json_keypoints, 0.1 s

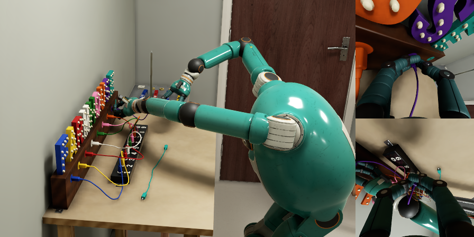R 509 -215 967, 49 50 -72, -86 43 -28, 0, tips 0 -9 145, 12 -5 141, -12 11 146. L 738 -264 943, 72 -61 -33, -32 -72 62, 0, tips 0 11 144, 12 3 141, -12 -16 148. Base. Camera 308 1719 1744, 7 -92 -39, -100 -9 3
{"right": {"points": [449.9, -274.5, 1053.3, 517.1, -218.8, 970.3, 500.0, -210.2, 964.6], "thumb": [0.0, -9.4, 144.9], "index": [11.5, -4.9, 140.8], "middle": [-11.5, 10.6, 146.3]}, "left": {"points": [651.5, -190.5, 983.3, 734.5, -271.0, 949.7, 741.0, -256.6, 937.2], "thumb": [0.0, 10.9, 144.4], "index": [11.5, 3.2, 140.6], "middle": [-11.5, -15.9, 147.7]}, "base": [0.0, 0.0, 0.000]}

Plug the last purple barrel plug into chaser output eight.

{"right": {"thumb": [0.0, 13.6, 132.9], "index": [11.5, -14.9, 133.9], "middle": [-11.5, -22.4, 125.0]}, "left": {"points": [652.0, -188.4, 982.3, 732.2, -275.4, 954.3, 744.5, -248.0, 930.5], "thumb": [0.0, 19.1, 145.0], "index": [11.5, -14.0, 145.1], "middle": [-11.5, -21.9, 146.7]}, "base": [0.2, 0.0, 0.000]}
